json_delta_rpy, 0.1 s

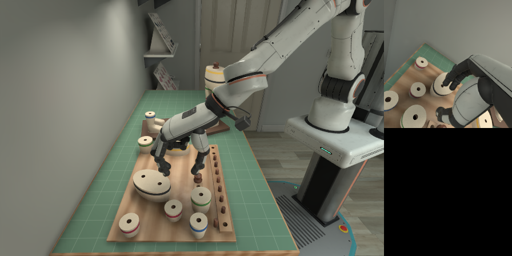R 773 70 121, 5 -2 -100, 90 -43 5, 57, tips 21 28 176, 34 105 178, 9 106 178, -14 57 94, -30 55 85. Base. Camera 910 464 492, -34 -79 -50, -92 39 1

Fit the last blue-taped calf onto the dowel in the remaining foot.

{"arm": {"position": {"x": 0.8, "y": 23.3, "z": -3.1}}}
